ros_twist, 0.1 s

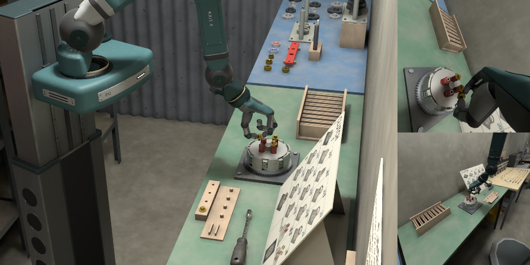R 439 270 116, 16 -14 -98, 63 78 -1, 6, tips 18 32 107, 18 61 108, 7 45 63. Base. Camera 1182 -1097 1041, -50 71 -50, 83 56 -2

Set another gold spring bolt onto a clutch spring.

twist: {linear: {x: -0.001, y: 0.019, z: -0.064}, angular: {x: 0.00, y: 0.00, z: 0.00}}
gripper: {position: 0.000}
thumb: {thumb_x: 0.000, thumb_y: 0.000, thumb_z: 0.000}
index: {index_x: 0.000, index_y: 0.000, index_z: 0.000}
middle: {middle_x: 0.000, middle_y: 0.000, middle_z: 0.000}
cmd_vel: {linear: {x: 0.000, y: 0.000}, angular: {z: 0.00}}
